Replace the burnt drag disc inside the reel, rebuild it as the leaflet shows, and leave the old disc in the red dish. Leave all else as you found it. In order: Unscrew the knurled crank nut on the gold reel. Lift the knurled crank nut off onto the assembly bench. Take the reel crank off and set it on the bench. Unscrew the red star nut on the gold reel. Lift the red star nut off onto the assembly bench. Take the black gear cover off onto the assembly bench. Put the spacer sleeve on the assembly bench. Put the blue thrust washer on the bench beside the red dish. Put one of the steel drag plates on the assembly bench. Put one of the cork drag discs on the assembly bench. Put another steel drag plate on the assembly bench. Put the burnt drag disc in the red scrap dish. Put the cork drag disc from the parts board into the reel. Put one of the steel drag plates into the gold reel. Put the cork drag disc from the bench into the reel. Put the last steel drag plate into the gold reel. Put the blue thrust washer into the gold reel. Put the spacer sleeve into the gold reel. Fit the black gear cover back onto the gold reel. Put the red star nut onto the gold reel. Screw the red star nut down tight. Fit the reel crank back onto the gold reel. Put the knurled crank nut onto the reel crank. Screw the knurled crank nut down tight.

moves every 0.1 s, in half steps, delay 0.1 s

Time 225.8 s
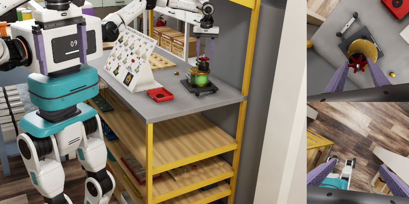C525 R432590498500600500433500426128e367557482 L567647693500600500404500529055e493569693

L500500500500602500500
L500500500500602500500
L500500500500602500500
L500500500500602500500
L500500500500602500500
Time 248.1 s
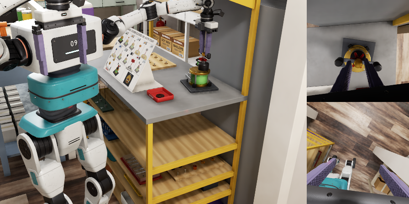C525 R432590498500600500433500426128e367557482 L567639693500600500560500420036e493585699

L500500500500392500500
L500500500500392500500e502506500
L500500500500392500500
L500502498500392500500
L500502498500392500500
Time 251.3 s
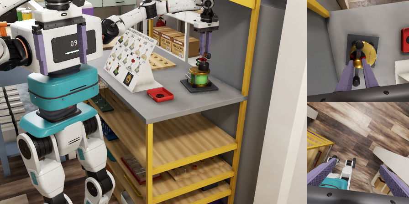C525 R432590498500600500433500426128e367557482 L567640693500600500411500454024e492583699

L502502500500604500500
L500500500500608500500
L500500500500608500500
L500502500500608500500
L500502498500608500500
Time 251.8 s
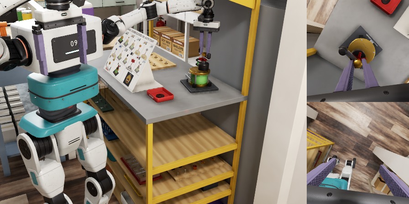C525 R432590498500600500433500426128e367557482 L567640693500600500416500555024e493584699

L500502498500610500500
L500502498500610500500
L500500500500608500500e502508500
L498502500500608502500
L498502500500608500500
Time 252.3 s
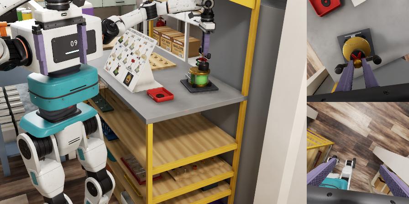C525 R432590498500600500433500426128e367557482 L567640693500600500495500600024e493584698

L498502500500608500500
L498502500500608500500
L498502500502608502500
L498500500502608502500
L498500500500610500500
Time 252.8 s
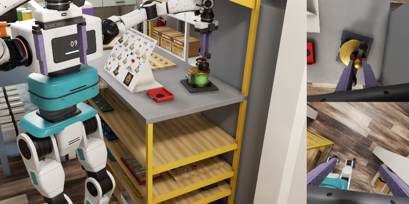C525 R432590498500600500433500426128e367557482 L567640693500600500584500554024e493584698

L498502502500610500500
L498502502500608500500e502508502
L500502502500608500500
L500500502500608500500
L500500502500608500500
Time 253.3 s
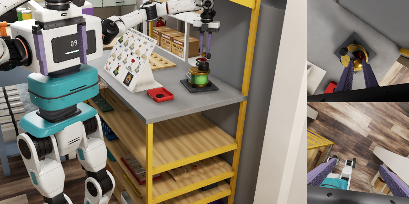C525 R432590497500600500433500426128e367557482 L567640693500600500589500454024e493585699

L500500502500608500500
L500502502500600500515
L500500502500562500512
hold
hold
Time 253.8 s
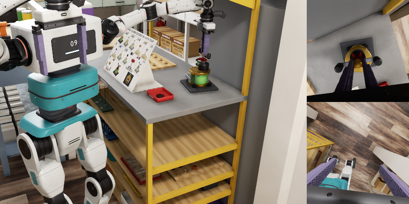C525 R432590497500600500433500426128e367557482 L567640693500600500519500402035e493585699

L500500500500500500500
hold
hold
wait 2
L500502498500456500500
L500502498500410500500
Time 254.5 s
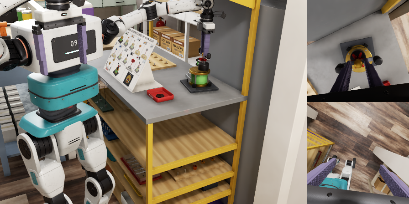C525 R432590498500600500433500426128e367557482 L567640694500600500519500402036e493585699

L500500500500396500500
L500498500500396500500
L500498500500396500500e502506500
L500500498500396500500
L500502498500396500500
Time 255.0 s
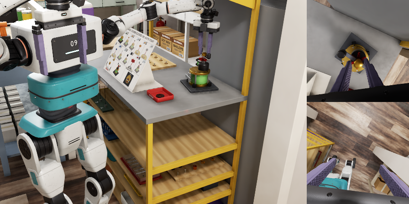C525 R432590498500600500433500426128e367557482 L567640693500600500591500458036e493585699

L500500498500396500500
L500500500500396500500
L502500500500396500500
L502500500500396498500
L500500500500396500500
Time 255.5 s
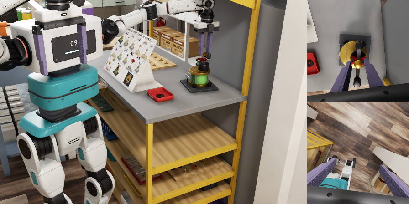C525 R432590498500600500433500426128e367557481 L567640693500600500578500562036e493584699

L500500500500396500500e500506500
L502500500500396500500
L502500500500396500500
L500500500500396500500
L500500500500396500500
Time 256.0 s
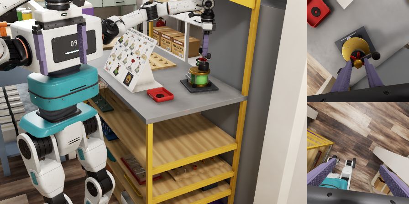C525 R432590498500600500433500426128e367557482 L567640693500600500499500600036e494585698

L500500500500396500500
L500500502502396500500
L500500502502396500500
L500500500500396500500e500500500
L500500500500396500500
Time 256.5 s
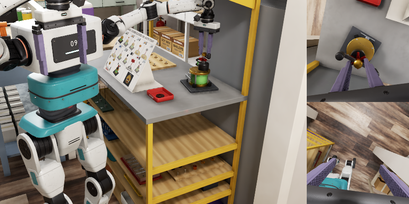C525 R432590498500600500433500426128e367557482 L567640693500600500415500553036e493584698

L500500500500396500500
L500500500500396500500
L498500500500396500500e498502502
L500500500500404500500
L500500500500440500500
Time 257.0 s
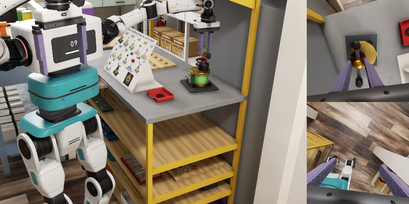C525 R432590498500600500433500426128e367557482 L567640693500600500410500457036e493583698

hold
hold
L500500500500500500464
hold
hold
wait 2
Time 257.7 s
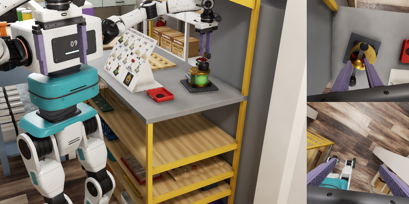C525 R432590498500600500433500426128e367557482 L567640693500600500425500434036e493583698

hold
L500500500500508500500
L500500500500546500500
L500500500500584500500
L500500500500600500500
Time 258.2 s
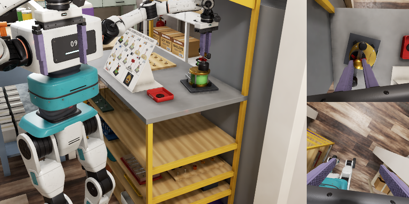C525 R432590498500600500433500426128e367557482 L567640693500600500415500447024e493583698

L500500500500604500500
L502500500500604500500
L502500500500604500500
L502500500500604500500
L502500500500604500500e502508500
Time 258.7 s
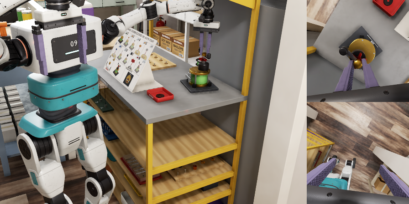C525 R432590498500600500433500426128e367557482 L567640693500600500414500550024e493583698

L502500500500604500500
L502500500500604500500
L502500498500604500500
L502500498500604500500
L502500498500606500500
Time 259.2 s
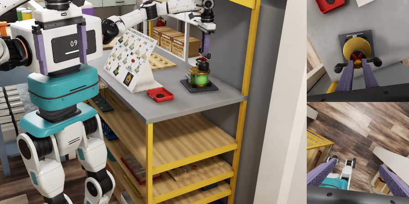C525 R432590498500600500433500426128e367557482 L567640693500600500486500599024e493584698

L502500498500606500500
L500500498500604500500
L500500498498604500500e498508502
L500500498498604500500
L500500498500604500500
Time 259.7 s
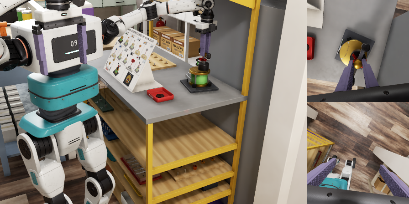C525 R432590498500600500433500426128e367557482 L567640693500600500577500564024e493585699

L500500498500604500500
L500500498500604500500
L500500498500606500500
L500500498500606502500
L500500498500604502500
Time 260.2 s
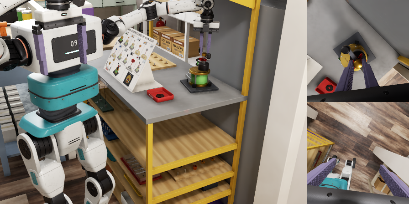C525 R432590498500600500433500426128e367557482 L567640693500600500592500460024e493585699

L498500498500604500500
L498500498500604500500
L498500498500596502515
L498500500500560502512e506510498
hold
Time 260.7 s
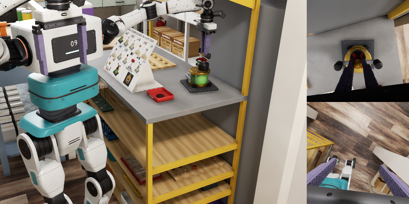C525 R432590498500600500433500426128e367557482 L567640693500600500523500403024e493585699

L498500500500502500500
hold
L500500500
hold
hold
L500500500500456500500
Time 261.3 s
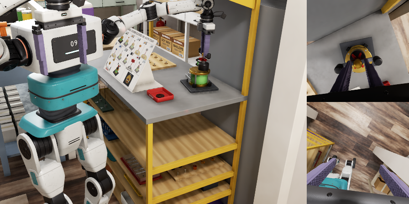C525 R432590498500600500433500426128e367557482 L567640693500600500519500402036e493585699

L500500500500412500500
L500500500500396500500
L500500500500396500500
L500500500500396500500
L500500500500396500500
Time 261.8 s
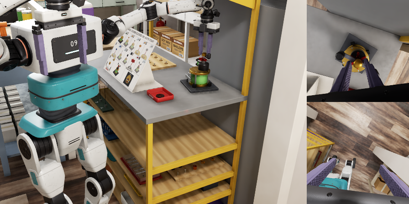C525 R432590498500600500433500426128e367557482 L567640693500600500586500448036e493584699

L502500500500396500500e504506498
L502500500500396500500
L500500500500396500500
L500500500500396498500
L500500500500396498500
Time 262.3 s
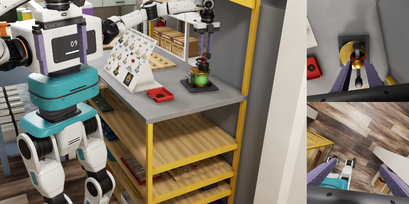C525 R432590498500600500433500426128e367557482 L567640693500600500584500554036e493584699

L500500500500396500500e502504500
L502500500500396500500
L502500500500396500500
L500500500500396500500
L500500500500396500500
